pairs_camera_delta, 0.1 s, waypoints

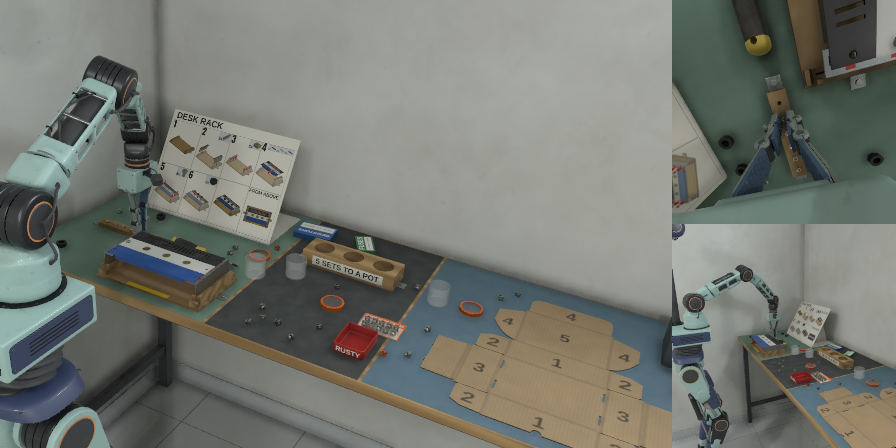R -532 6 1933, -9 89 45, -42 38 -83, 9. Base. Camera 962, 9 -89 -45

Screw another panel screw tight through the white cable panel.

position x=+7 y=-29 z=-18 rotation rx=-0.3 ry=+0.0 rz=+0.4 grip=-9 | base forward=+0 left=-1 turn_left=+0.0
